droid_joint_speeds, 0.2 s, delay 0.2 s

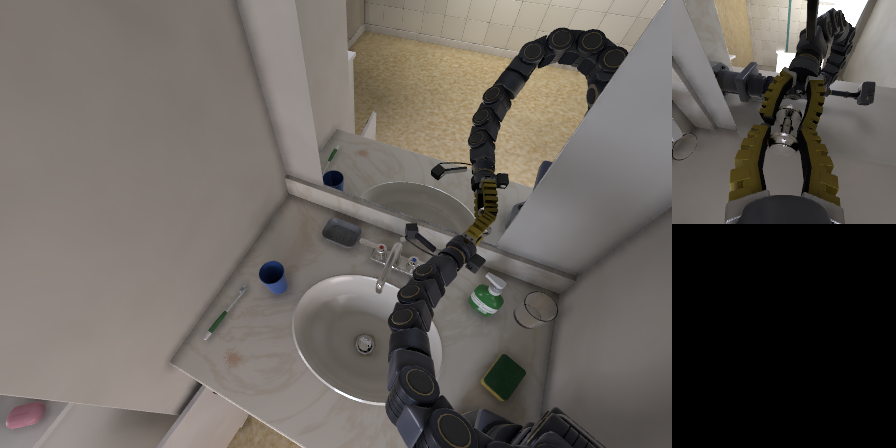R joints 25 4 -30 34 -37 14 39, 187 -321 58, -33 -93 -14, -4 -14 99, 31. Camera 255 94 616, 30 -46 -84, -89 -45 -7

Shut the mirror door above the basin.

[0.02, 0.01, 0.01, -0.01, -0.01, 0.01, -0.02, 0.15]
